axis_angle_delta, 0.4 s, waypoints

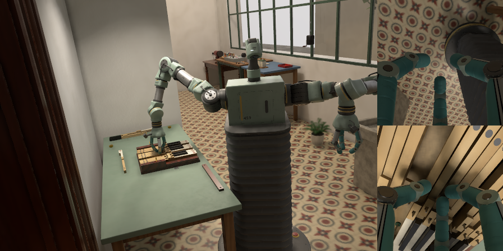R -70 -578 58, 9 -4 -100, -91 -40 -7, 16, tips 0 -22 146, 10 10 144, -9 9 143. L 371 331 220, 0 0 -100, 52 -85 0, 31, tips 0 24 147, 20 -12 147, -21 -12 147. Base. Camera 1597 -23 771, -93 -20 -31, -17 98 -12

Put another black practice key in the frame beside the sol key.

right position: -0.1 0.0 5.4; rotation: -0.31 -0.07 -0.95 0.1; gripper: 2.1; thumb: 0.0 0.1 0.0; index: 0.4 0.1 0.1; middle: -0.7 0.3 0.3
left position: 0.0 0.0 0.0; rotation: -0.32 -0.95 0.05 0.1; gripper: 3.1; thumb: 0.0 0.0 0.0; index: 0.0 0.0 0.0; middle: 0.0 0.0 0.0
base: 0.0 0.0 0.0
